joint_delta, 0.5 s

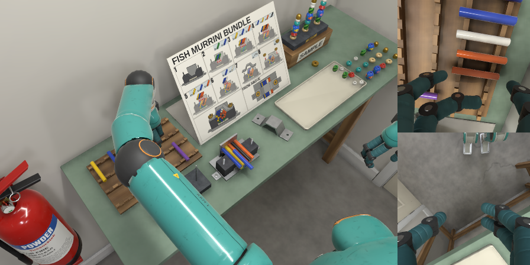R joints 87 64 -60 124 99 -95 -10, 362 -158 166, 0 0 -100, 0 100 0, 50, tips 0 -34 146, 12 33 147, -12 33 147. L joints 96 63 -111 54 -59 70 42, 571 441 55, -1 -1 -100, 77 63 -1, 63, tips 0 72 145, 12 -31 147, -12 15 123. Torso joints 479. Base. Camera -33 358 933, 57 -6 -82, -11 -99 0

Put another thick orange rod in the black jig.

R500500500500500500500501t500500500i500500500m500500500 L474489505486504484494501t500500500i500500500m500500500
